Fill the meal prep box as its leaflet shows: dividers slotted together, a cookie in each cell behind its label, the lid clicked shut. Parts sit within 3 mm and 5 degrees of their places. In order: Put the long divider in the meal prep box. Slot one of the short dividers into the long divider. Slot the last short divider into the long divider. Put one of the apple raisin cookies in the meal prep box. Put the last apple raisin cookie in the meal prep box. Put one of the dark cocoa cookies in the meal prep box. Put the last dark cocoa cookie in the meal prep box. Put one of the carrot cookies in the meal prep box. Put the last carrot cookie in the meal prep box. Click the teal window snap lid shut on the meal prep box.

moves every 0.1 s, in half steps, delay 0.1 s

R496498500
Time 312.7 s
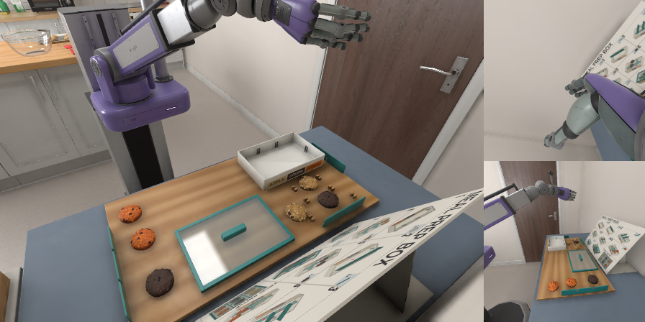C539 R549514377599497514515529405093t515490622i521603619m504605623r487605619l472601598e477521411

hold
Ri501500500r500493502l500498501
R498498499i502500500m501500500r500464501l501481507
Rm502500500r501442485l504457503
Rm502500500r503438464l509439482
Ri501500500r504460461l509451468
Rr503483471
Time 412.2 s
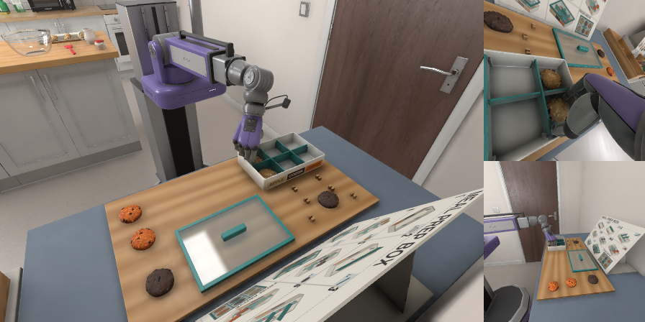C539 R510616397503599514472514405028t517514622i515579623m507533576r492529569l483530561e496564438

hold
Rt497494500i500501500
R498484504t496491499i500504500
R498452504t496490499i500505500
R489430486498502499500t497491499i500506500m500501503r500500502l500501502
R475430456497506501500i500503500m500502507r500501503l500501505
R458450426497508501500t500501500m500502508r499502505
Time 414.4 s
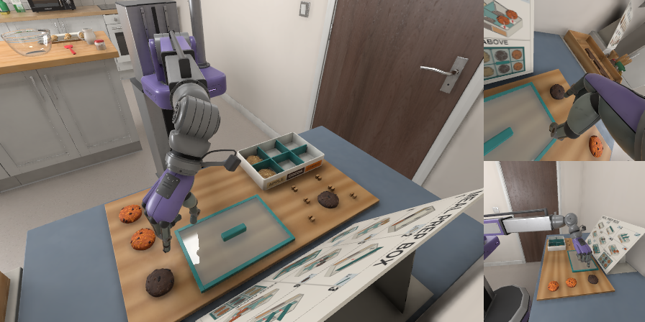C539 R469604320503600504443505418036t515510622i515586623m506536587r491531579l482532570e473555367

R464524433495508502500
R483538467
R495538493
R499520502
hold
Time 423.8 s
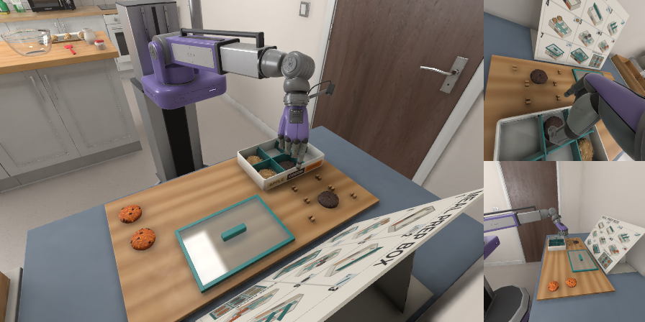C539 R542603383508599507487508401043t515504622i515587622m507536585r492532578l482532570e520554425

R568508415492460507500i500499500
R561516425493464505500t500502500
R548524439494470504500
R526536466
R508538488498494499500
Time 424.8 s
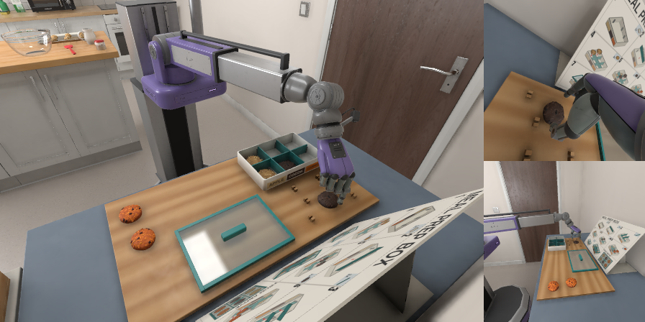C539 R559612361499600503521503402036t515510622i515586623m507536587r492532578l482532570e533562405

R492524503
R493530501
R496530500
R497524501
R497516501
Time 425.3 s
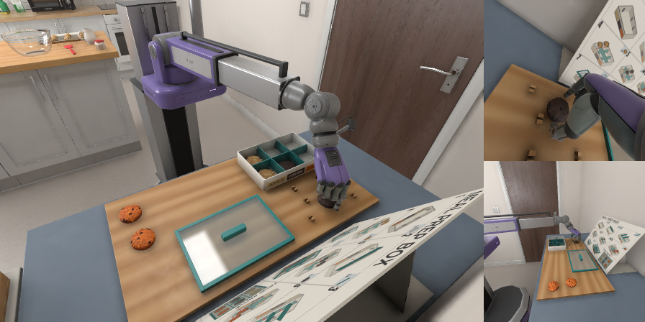C539 R558619361499600503521503402036t515510622i515586623m507536587r492532578l482532570e532567405

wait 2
Rt500499500i500494500
Rt500503500i500491500
Rt500506500i500491500
Rt500510500i500492500
Rt500500501
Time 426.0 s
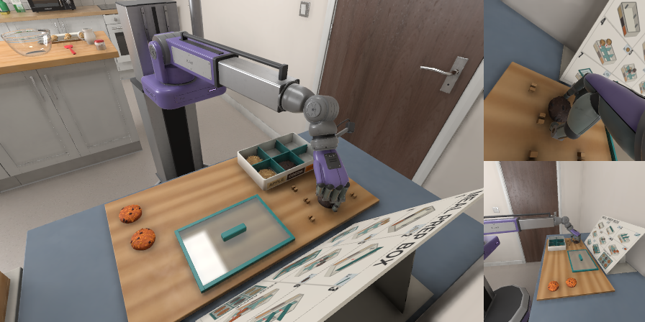C539 R558620361499600502521502402032t515512622i515581623m507536587r492532578l482532570e532569405

Rt500501500i501491500m500499496r500499496l501500497
Rm500498496l501499496
Rt500504499i501492500m500498496r500499496
R499500502t500506499m500498496r500499496l501499496
R499490502t500507499i500493500m500498496r500499496
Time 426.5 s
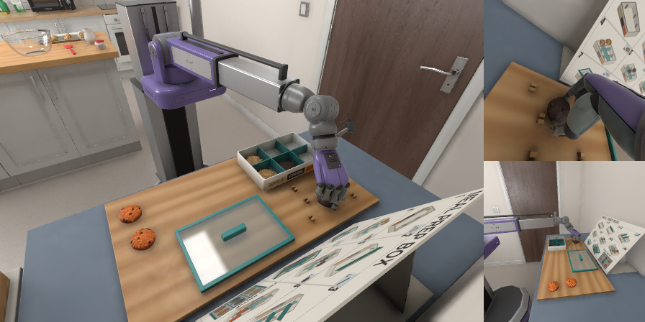C539 R558620361499600503521503402027t515514622i515577623m507534583r492531575l483531567e532569405

R499478502i500492500m500499496r500499496l501500497
R497478501m500499497r500499496l501500498
Rm500500497r500499496l500500498
hold
Rt500504499i501493499m500501498r500500497
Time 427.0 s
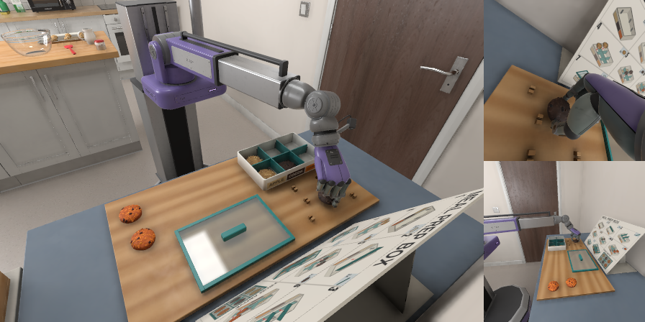C539 R559617361499600503521503402025t515514622i514577623m507532578r492529570l483531562e532566405

Rt500503500i501494500m500501500l501500501
R497482501t500502500i501495500m500501501r499501500l501500502
R497452501t500505499i501493499
R490430511500504500500t500504499i500494499
R477422529501508498500t500503499i500495499m500500501
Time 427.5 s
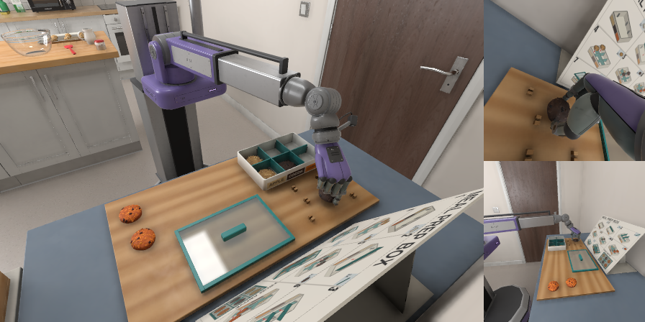C539 R559613361499600503521503402026t515514622i515576623m507534577r492530570l483531562e532563405

R458440553504516497500t500505499i500494500
R443468575506522496500t501506499i501493500m500499500r500500498
R434492586506526496500t500506499m500500499l501500500
R431500591506528496500r500500497
R431500591508528497500
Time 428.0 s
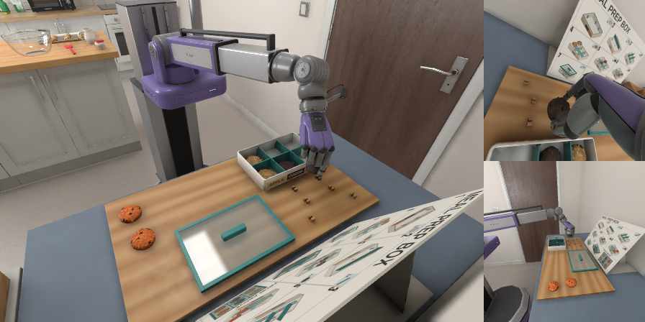C539 R548601375503600505507505400025t515515622i515577623m507533577r492530570l483531562e524553418

R431500591508528497500
R432502589508528497500
R431502591508528497500
R441508580508524497500
R456518559505518498500
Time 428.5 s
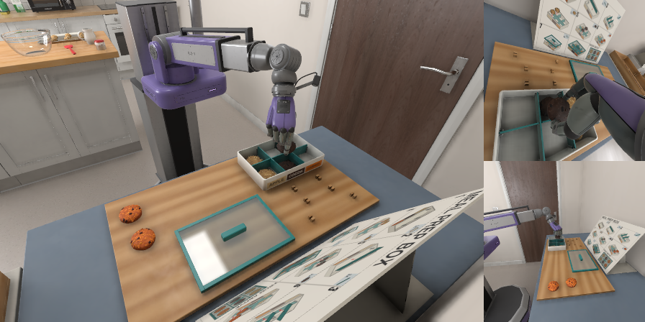C539 R532602398508599509482511402026t515515622i515577623m507533576r492530569l483530561e511553439

R473520533504512500500
R487512514
hold
hold
hold
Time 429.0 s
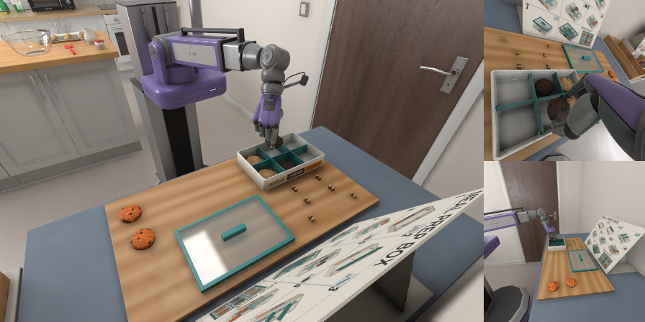C539 R525605407510599511473514405026t515515622i515577623m507533576r492530569l483530561e506555446

R498512499502500501500
R498526499501500503500
R498534499
R499536502t500504500i500494500m500500499l501500500
R497536501t500501500i500498500r500500499l501500500
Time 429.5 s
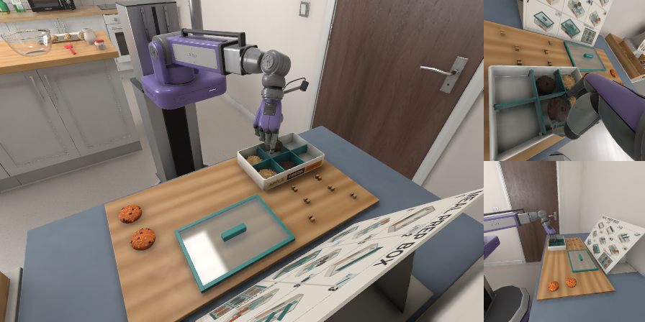C539 R525610407509599512473514405026t515515622i515577623m507533576r492530569l483530561e507558446

R497532501t500499500i500501500m500500501r500500501l500500501
R498520499m500500501r500500501l500500501
Rt500499500i500501500r499500500
Ri500501500r500500499
Rt499496500i500502500
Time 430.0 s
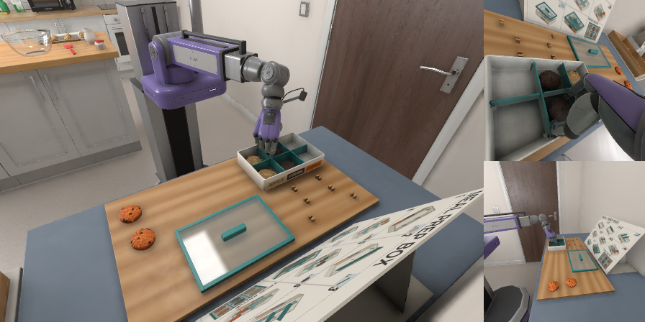C539 R526616406509599512473514405027t516514622i515579623m507533577r492530570l482530562e507564446

hold
Rt498495500
Rt498494500i500501500
R498482504t497491500i500505500m500501503r500500503l500501502
R498454504t497491499i500504500l500500504
R483432494i500504500m500501503r499502504l501500505
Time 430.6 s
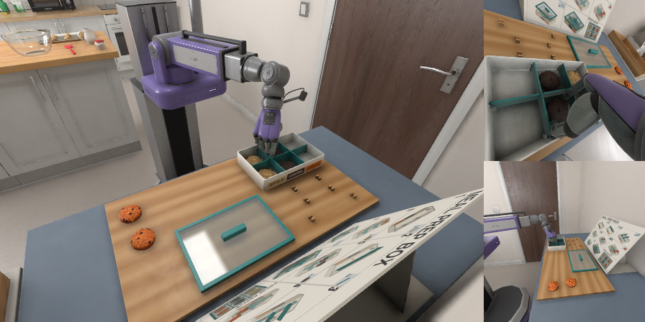C539 R526615406509599512473514405032t516510622i515582623m507534577r492530570l482530562e507563445

R460432478499504502500t499496499m499502507r499501503l500500505
R433450459499508502500t500502500m499502507r499501503l500501502
R415476447499510502500t501504501r500500502l500501502
R403494439496510503500t501505501r500500502l500501502
R403500439496510503500r500500502
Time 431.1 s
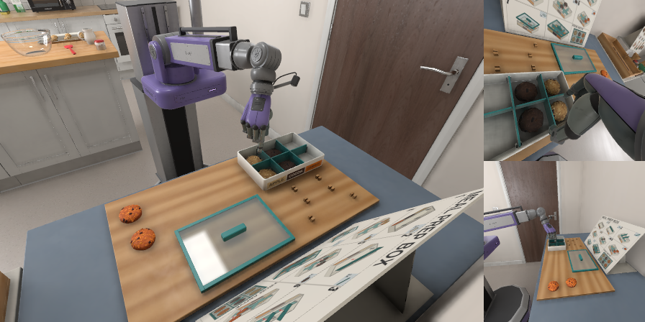C539 R514602400509599511469513406039t514506622i515586623m506536586r491531576l482531567e498553440

R403502439496512505500l500501502
R401502438496512505500l500501502
R401502438497512505500
R402500441498512504500
R403502439496512503500
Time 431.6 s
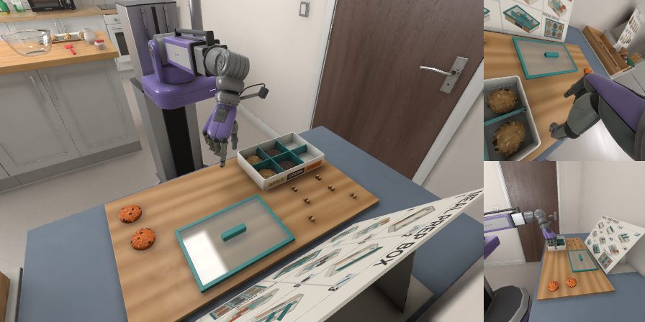C539 R489603384507599508459510409036t515510622i515586623m506536586r491531578l482532570e481554428

R401502438496512505500
R401502438496512505500
R403502439496512505500
R403502439496512505500
R403502439497512505500
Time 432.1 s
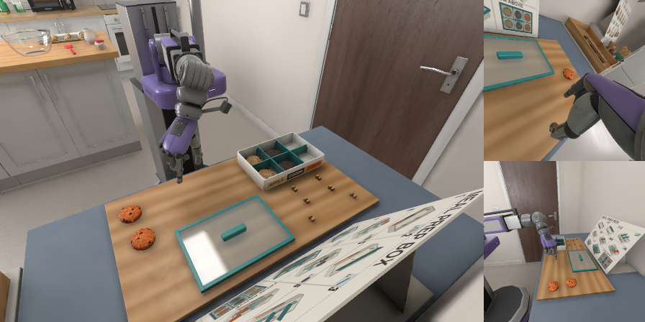C539 R464603368505600505450507414036t515510622i515586623m506536586r491531578l482532570e464554415

R401502438497512505500
R401502438496512503500
R407506444496510503500
R416514448496510505500
R440526464
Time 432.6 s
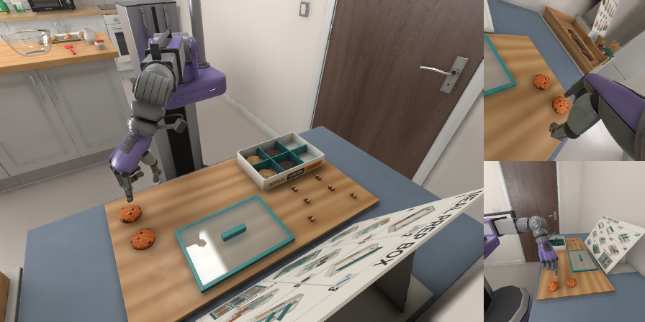C539 R439604353503600503442505419036t515510622i515586623m506536586r491531578l482532570e447556401

R471538481
R493536496499502502500
hold
R501504503
hold
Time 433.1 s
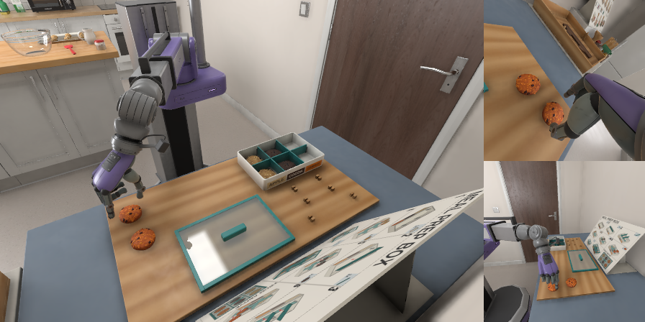C539 R431612348501600502439503421036t515510622i515586623m506536586r491531578l482532570e442562396

hold
hold
hold
R502498501
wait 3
R498512504
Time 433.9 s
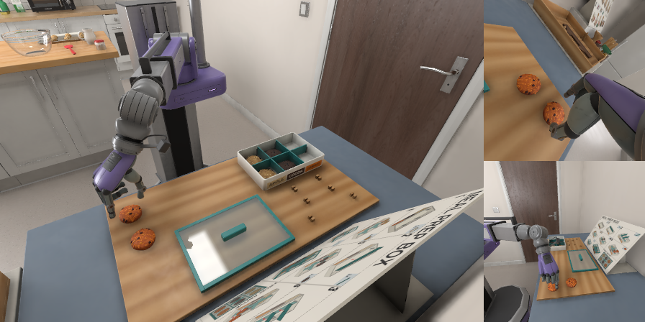C539 R432612348501600502439502421036t515510622i515586623m506536586r491531578l482532570e442562396

R496526507
R496532507
R498530504
R499524502
R500516500
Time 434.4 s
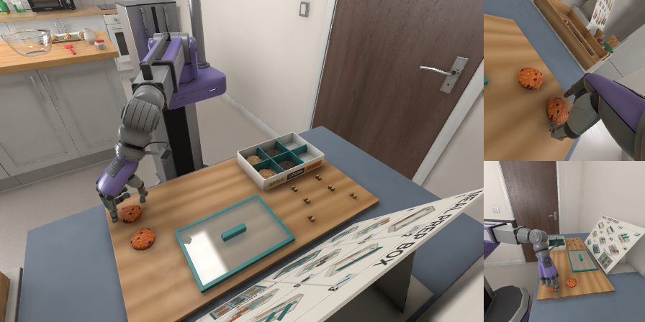C539 R431618349501600502439502421036t515510622i515586623m506536586r491531578l482532570e442567397

R500508500
hold
R499502502
Rt500502500i500496500
Rt500506500i500494500
Rt500509500i500494500
Rt500510500i500493500
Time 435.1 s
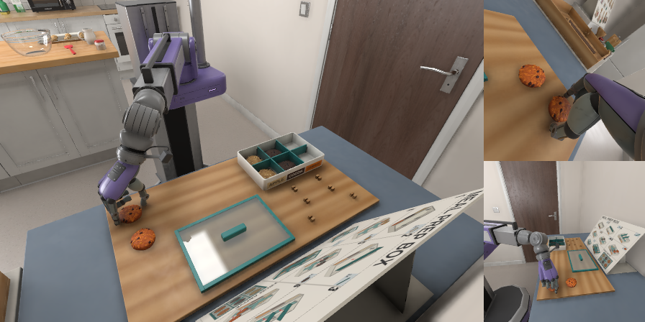C539 R431620349501600502439503421035t515510622i515583623m506536586r491531578l482532570e442569397

Rt500499500i500495500
Rt500503499i500492500m500499497r500499497l501500498
Rm500498496r500499496l502499496
Rt500506499i500492500m500498496r500499496
R501496503m500498496r500499496l501499496
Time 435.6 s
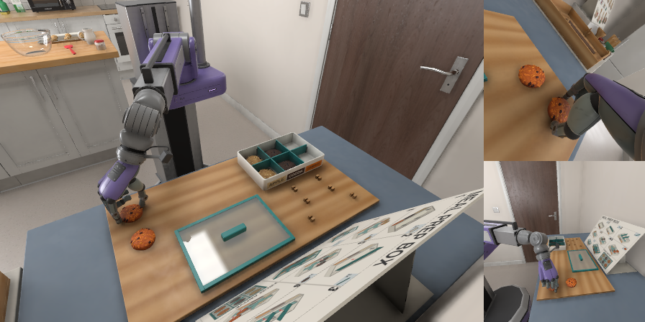C539 R431620349501600502439502421028t515514622i515578623m506535583r491530576l482531567e442569397

R499484502m501498496r500499496l501500497
R500478500m501499496r500499496l501500497
Rm500499496r500499496l501500498
hold
R499498502
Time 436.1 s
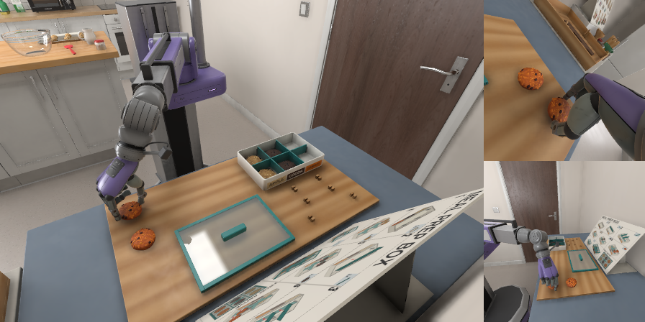C539 R431617349501600502439502421026t515514622i515578623m507533577r492529571l483531562e442567397

Rm500500498r500500497l501500499
R499492502
R499466502
R503438504
R523426511501498498500
R549432522501496498500
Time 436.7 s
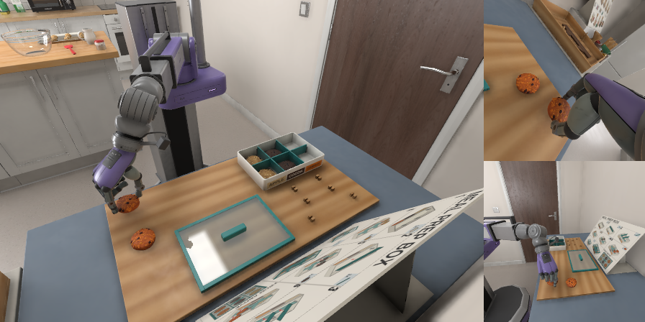C539 R432609349501600502439502421026t515514622i515578623m507533575r492529569l483531561e442561397

R579456534501492498500
R595482542501490498500
R606498547502490496500
R605502549502490496500
R603500548502490496500
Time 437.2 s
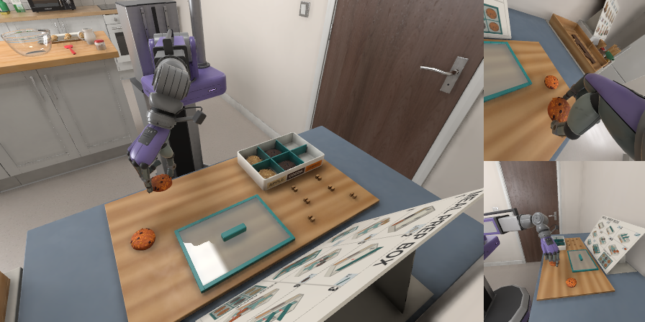C539 R454602359503600503445504417026t515514622i515578623m507533575r492529569l483531561e457553406

R604500546502490496500
R606500547502490496500
R606500547502490496500
R604500546502490496500
R604500546503490495500
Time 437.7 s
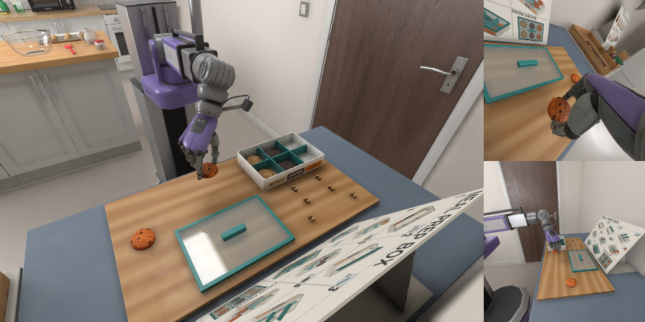C539 R481602371504600504452505412026t515514622i515578623m507533575r492529569l483531561e476553416

R606500547503490495500
R606500547502490496500
R604500546502490496500
R604500546502490496500
R602500546503490495500
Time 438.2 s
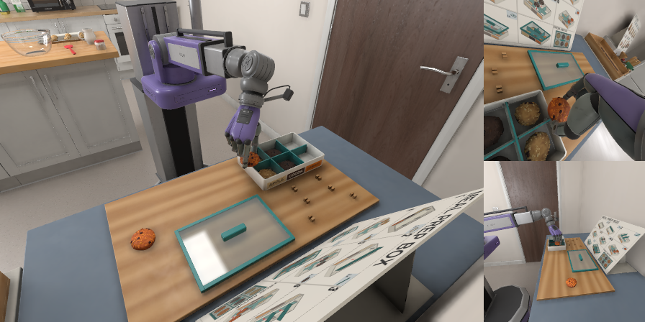C539 R509602382506600505460507409026t515514622i515578623m507533575r492529569l483531561e496553426

R604500546503490495500
R604498546502490496500
R604498546502490496500
R604500546502490496500
R599502544502490496500
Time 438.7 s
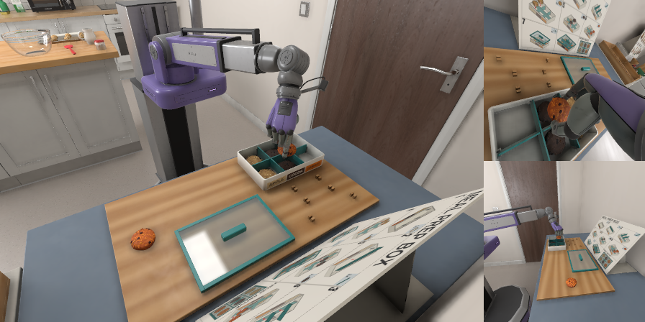C539 R536602394508599507468509406026t515514622i515578623m507533575r492529569l483531561e517553434

R576510535502492496500
R551518523500494496500
R523514511t499505500i501493500r500501498
R505504504
hold
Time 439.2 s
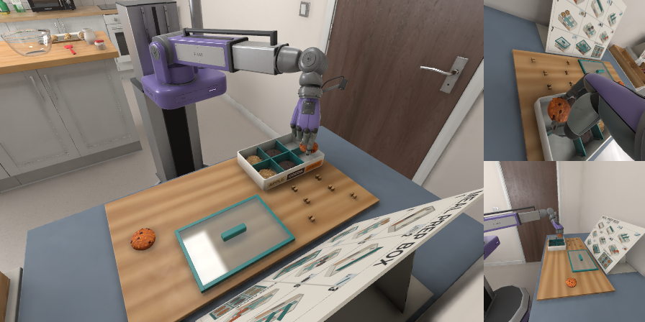C539 R551605401509599508473510404026t515514622i515577623m507533575r492529569l483531561e530555440

hold
hold
R498498499
hold
R496498498
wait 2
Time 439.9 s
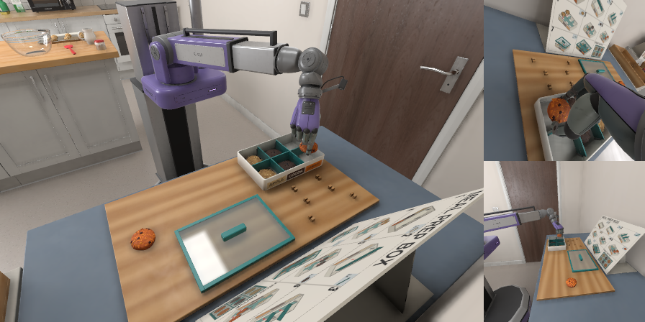C539 R551605400510599508473510404027t514513622i515577623m507533575r492530568l483531560e530555440

Rt501507499
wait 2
R496510498
R495524497501500498500
R495534497
R496536498t500504500i500495500l500500501
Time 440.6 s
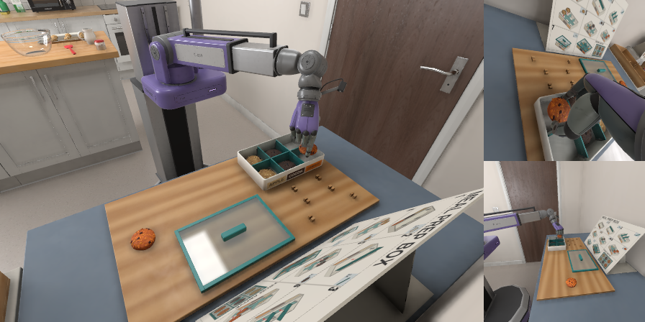C539 R551608400510599508473511404026t514514622i515577623m507533575r492530568l483531560e530557440

R498536499t500501500i500498500r500500499
R497532501t500499500i500501500r500500501l501500500
R497518501r500500501l501500500
R497506501r500500499
Rr500500499
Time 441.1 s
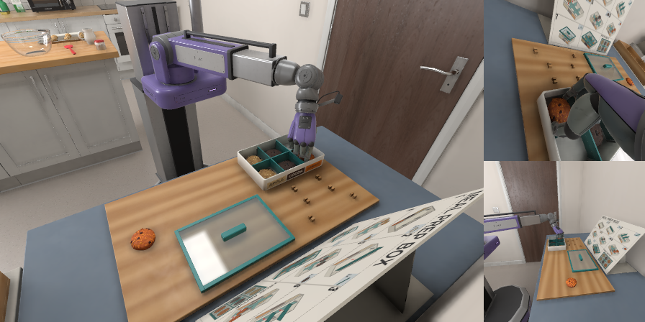C539 R551616400510599508473511404028t514513622i515579623m507533575r492530569l483530561e529564439

Ri500499500
hold
hold
R499466502t502497500i500501500
R495436497498498499500
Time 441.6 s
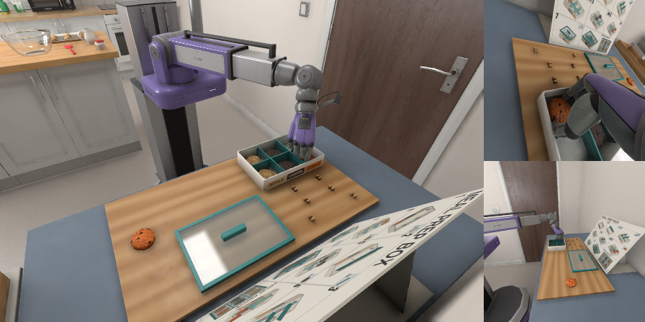C539 R551616400511599509474511404028t513513622i515579623m507533575r492530569l483530560e529565439

R471426481497494501500t501496500i500502500m500500501r499500500l500500501
R444438464497488501500i500503500m500501503r499500503l499501504
R421462448497482501500t500499500i500504500m500502506l499501505
R406486438497476501500m500502506r500501503
R400500436497476501500i500502500m500502505r500501503
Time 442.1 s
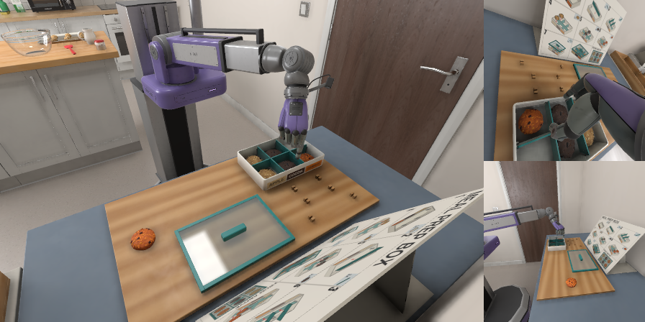C539 R539602392509599508483509402035t515509622i515583623m507534579r492530572l482531564e520553435

R400502436497476501500i500502500r500501503l500501502
R401500434496476503500i500501500m500501503r500501503l500501502
R401500434496476503500m500501503r500501504l500501505
R402500436496476503500m499501504
R400502436496476503500
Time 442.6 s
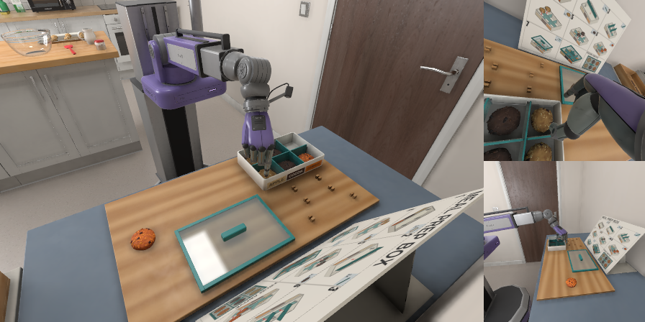C539 R514603375506600508505507400036t515509622i515585623m507536585r492531577l482532568e495554422

R400502436497476501500
R403500435497476501500l500500501
R401500434496476503500
R401500434495476502500
R402500436496476503500
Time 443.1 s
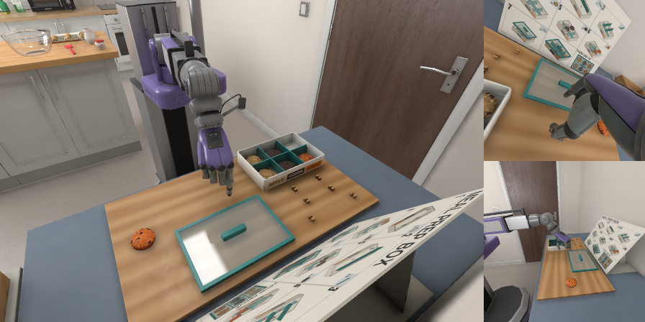C539 R488604358503600506527505404037t515509622i515585623m506536587r492532578l482532570e470555406

R402500436496476503500
R402502436496476503500
R402502436497476501500
R402500436497474501500
R404502437496476503500
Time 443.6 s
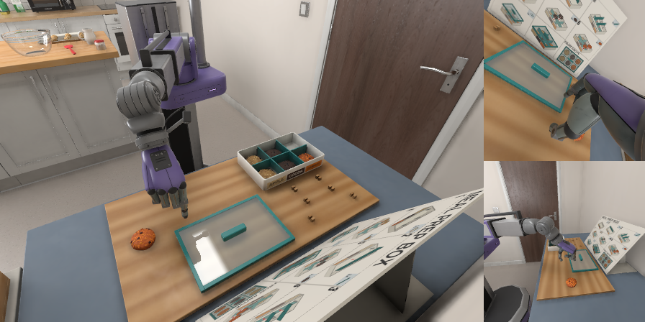C539 R463604342500600504547504412037t515509622i515585623m506536587r492532578l482532570e446555389

R412510444496478503500
R423518449497482501500
R452530470497488501500
R481538489
R499528502
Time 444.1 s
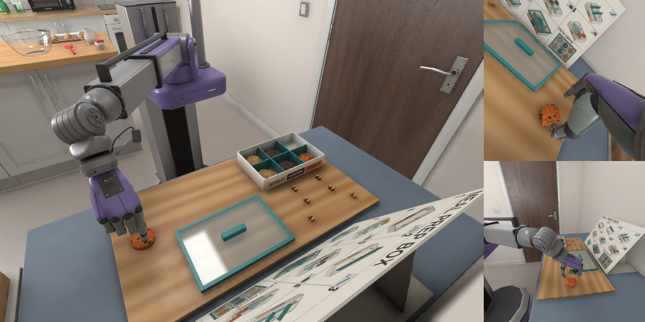C539 R445609330499600502561503421037t515509622i515585623m506536587r492532578l482532570e427559374

R501510503
hold
hold
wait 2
R503498504
hold
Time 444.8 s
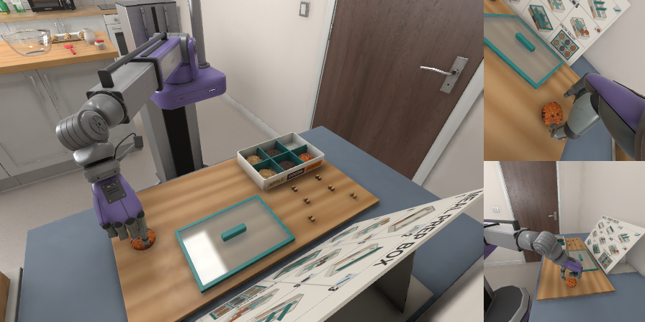C539 R445612330498600502561503420037t515509622i515585623m506536587r492532578l482532570e427562374

hold
hold
R496512503
R495524506
R496532505
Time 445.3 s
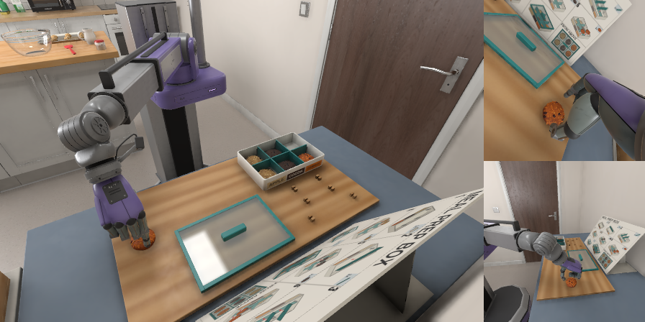C539 R445614330498600502561502420037t515509622i515585623m506536587r492532578l482532570e427563374

R498532504
R499524502
R499516502
hold
hold
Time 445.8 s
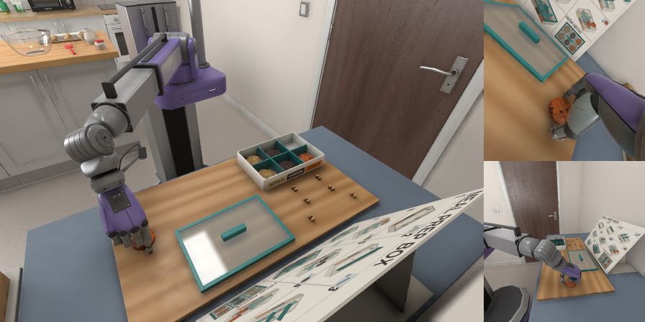C539 R445620331498600502561502420037t515509622i515585623m506536587r492532578l482532570e426569375

hold
Rt500503500i500496500
Rt500506500i500495500
Rt500510500i500495500
Rt500510500i500493500
Rt500502500i500496500
Rt500501499i500492500m501499498r500499497l501500499
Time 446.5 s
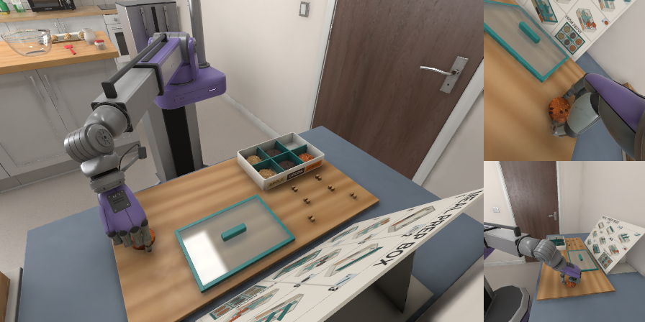C539 R445620331498600502561503420029t515515622i515580623m506536587r492532578l482532570e426569375

Rt500502499m501498496r500499496l501499496
Rt500504499i500492500l502499496
R499496502t500505500m500498496r500499496l501499496
R499484502i500492500m500498496r500499496l501499496
R499478502t501505500m500498496r500499496
Rt501506499i501494500m500499496r500499496l501500497
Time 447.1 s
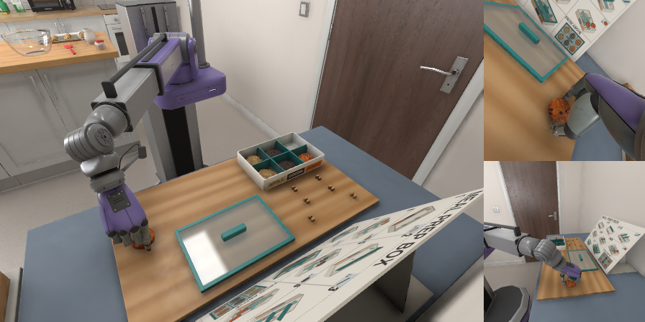C539 R445619331498600502561502420027t515514622i515577623m507534581r492530573l483531565e426568375

Rr500499496
hold
Rt499505499m500500498r500500497
R499492502
R499466502
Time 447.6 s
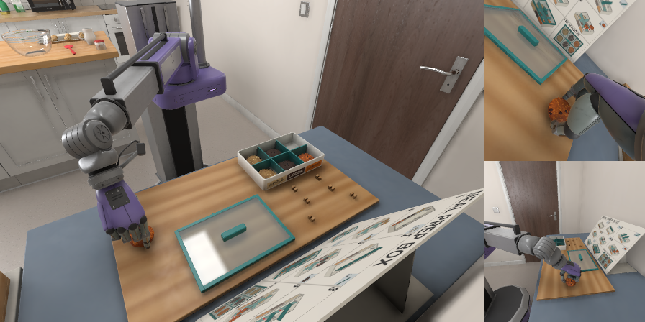C539 R445617331498600502561503420026t515514622i515577623m507533577r492529569l483531561e426566375

R503438504
R520424519502496501500
R541428538502492501500
R563454558502488501500
R577482571504486502500
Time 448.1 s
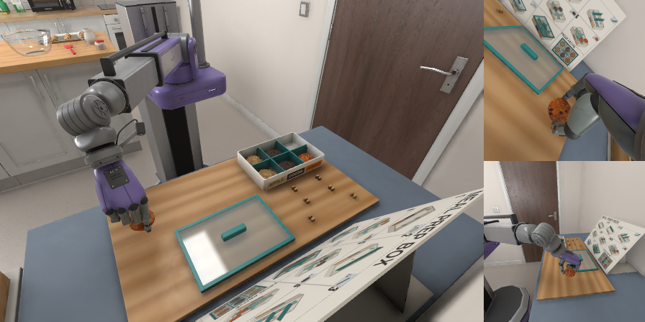C539 R449604334498600502563503422026t515514622i515578623m507533576r492529569l483531561e430555377

R587498578504484500500
R587500578504482500500
R587500578504482500500t501505499
R585500577504484502500
R587500578504484500500
